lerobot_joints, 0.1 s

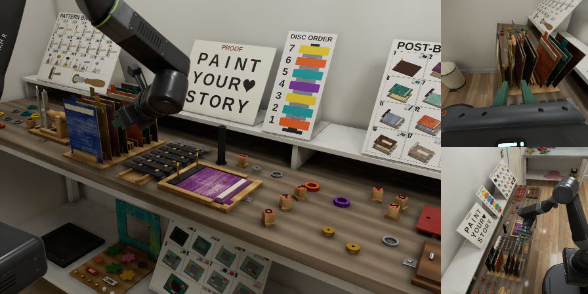R joints 25 40 90 61 78 40, 505 -35 138, 24 84 -49, 97 -18 17, 27. Torso joints 458. Base. Camera -243 -716 462, 82 43 -37, 47 -88 2
{"j1.pos": 25.4, "j2.pos": 39.8, "j3.pos": 89.7, "j4.pos": 61.2, "j5.pos": 78.2, "j6.pos": 39.8, "grip.pos": 24, "t1.pos": 457.9, "forward.pos": 0.0, "left.pos": 0.0, "turn_left.pos": 0.0}

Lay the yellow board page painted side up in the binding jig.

{"j1.pos": 26.7, "j2.pos": 40.7, "j3.pos": 93.5, "j4.pos": 68.7, "j5.pos": 76.4, "j6.pos": 41.8, "grip.pos": 24, "t1.pos": 458.0, "forward.pos": -0.1, "left.pos": 0.1, "turn_left.pos": 0.0}
